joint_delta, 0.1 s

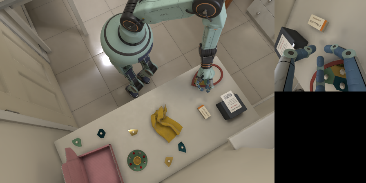R joints -19 38 124 -112 38 -30, 486 37 850, 54 -38 -75, -72 26 -65, 22, tips 0 -19 147, 16 9 147, -17 10 147. Torso joints 283. Base. Camera 365 -456 1933, -16 20 -97, 78 63 0

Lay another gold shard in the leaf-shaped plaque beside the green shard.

R607464481579385314499t500501499i500500500m500500500 B500500500
